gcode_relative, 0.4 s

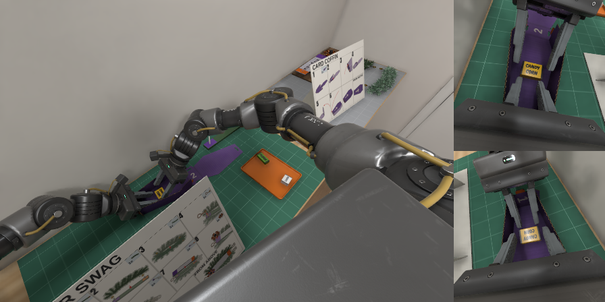R 536 -20 902, -7 66 -75, 99 11 0, 53. L 530 25 879, 9 -72 -69, -99 -11 0, 30. Base. Head -31 51. Camera 113 -39 1549, 54 -33 -78, -52 -85 0

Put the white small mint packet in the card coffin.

T1 G91 G1 X-17.6 Y-53.3 Z54.7 A1.2 B0.2 C-1.8 S53.0
